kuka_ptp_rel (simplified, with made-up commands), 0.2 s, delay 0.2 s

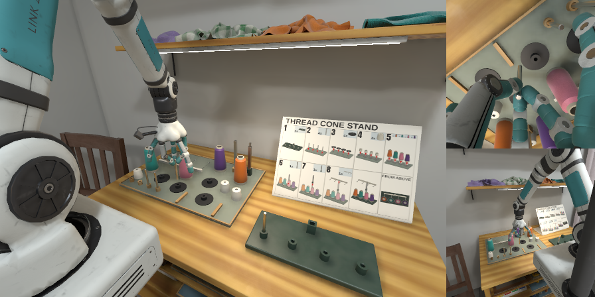R joints -19 22 117 0 40 19, 499 157 150, 1 1 -100, 100 1 1, 3, tips 0 -10 146, 90 -29 144, 5 7 147, -7 8 147, -90 -29 144. Torso joints 703. Base. Camera 11 -301 490, 80 43 -42, 46 -89 -3

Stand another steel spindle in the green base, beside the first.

PTP_REL {A1 5.89, A2 -1.34, A3 2.38, A4 0.11, A5 -1.04, A6 -5.98}
GRIP(0.0)
SET_thumb({thumb_x 0.0, thumb_y 1.0, thumb_z -1.0})
SET_middle({middle_x -0.1, middle_y 0.1, middle_z -1.0})
SET_ring({ring_x -0.1, ring_y -1.1, ring_z -0.1})
SET_little({little_x 0.9, little_y 0.0, little_z 0.0})
